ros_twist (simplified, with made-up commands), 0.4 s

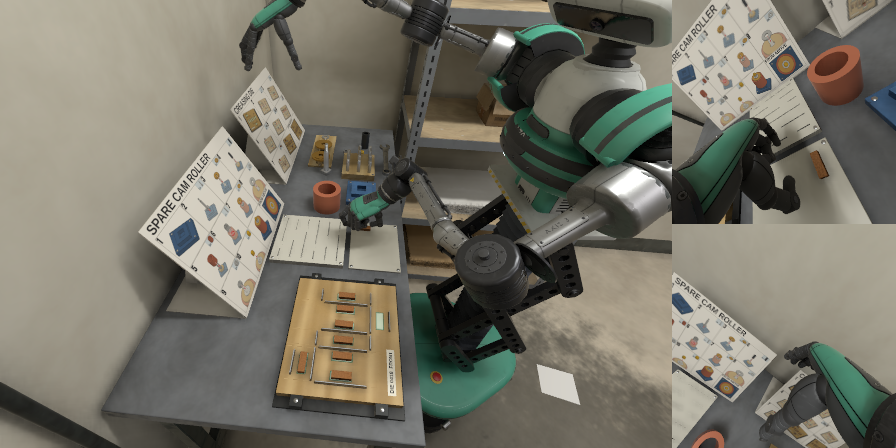R 655 -159 432, -3 1 -100, 100 0 -3, 96, tips 15 -12 123, 21 106 124, 4 106 125, -13 107 122, -28 104 102. L 424 -20 48, 0 0 -100, -100 -4 0, 30, tips 16 -15 107, 16 -78 108, 6 -43 74, -10 -40 66, -22 -39 59. Base. Camera 506 624 657, -1 -73 -68, -100 -1 3

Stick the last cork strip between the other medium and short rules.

right_twist: {linear: {x: 0.000, y: 0.000, z: 0.000}, angular: {x: 0.00, y: 0.00, z: 0.00}}
right_gripper: {position: 0.096}
right_thumb: {thumb_x: 0.000, thumb_y: 0.000, thumb_z: 0.000}
right_index: {index_x: 0.000, index_y: 0.000, index_z: 0.000}
right_middle: {middle_x: 0.000, middle_y: 0.000, middle_z: 0.000}
right_ring: {ring_x: 0.000, ring_y: 0.000, ring_z: 0.000}
right_little: {little_x: 0.000, little_y: 0.000, little_z: 0.000}
left_twist: {linear: {x: -0.031, y: -0.078, z: -0.059}, angular: {x: 0.02, y: -0.02, z: -0.21}}
left_gripper: {position: 0.030}
left_thumb: {thumb_x: 0.000, thumb_y: 0.000, thumb_z: 0.000}
left_index: {index_x: 0.000, index_y: 0.000, index_z: 0.000}
left_middle: {middle_x: 0.000, middle_y: 0.000, middle_z: 0.000}
left_ring: {ring_x: 0.000, ring_y: 0.000, ring_z: 0.000}
left_little: {little_x: 0.000, little_y: 0.000, little_z: 0.000}
cmd_vel: {linear: {x: 0.000, y: 0.000}, angular: {z: 0.000}}
